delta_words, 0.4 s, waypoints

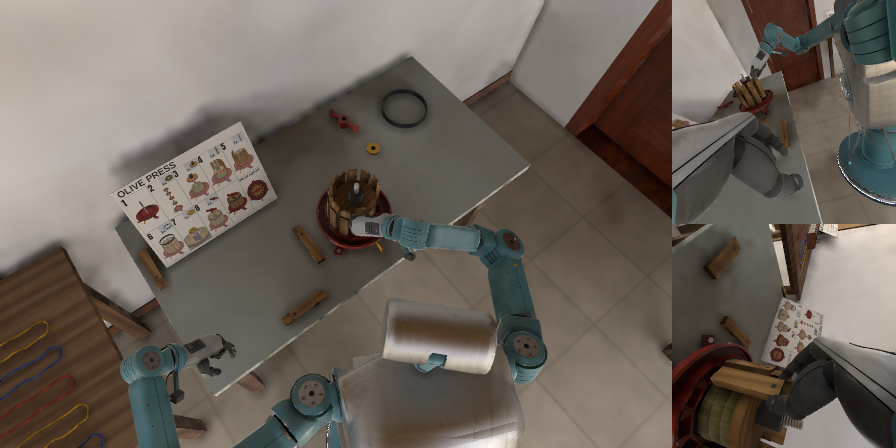R 84 1164 582, -10 70 71, -99 -2 -11, 13, tips 15 27 124, 15 65 125, 6 45 63. L -261 1162 179, 27 94 -21, -63 0 -78, 20, tips 15 -23 124, 15 -72 126, 6 -43 74. Base. Camera 2107, 1 90 43, 100 -1 0

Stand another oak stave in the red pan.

R left 1 down 2 away 2 tipaway 0 close 13t500511497i502491497m500500500 L open 1t500500500i500500500m500500500 B500500500
